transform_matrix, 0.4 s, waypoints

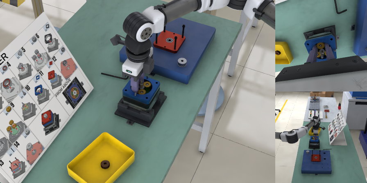R 722 251 90, 0 0 -100, 16 -99 0, 26. Camera 203 979 1024, 39 -55 -73, -81 -59 1
matrix: 0.987 0.163 -0.002 0.722 0.163 -0.987 0.004 0.251 -0.001 -0.005 -1.000 0.090; gripper: 0.026

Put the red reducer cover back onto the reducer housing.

matrix: 0.988 0.152 0.002 0.721 0.152 -0.988 0.007 0.251 0.003 -0.007 -1.000 0.096; gripper: 0.037
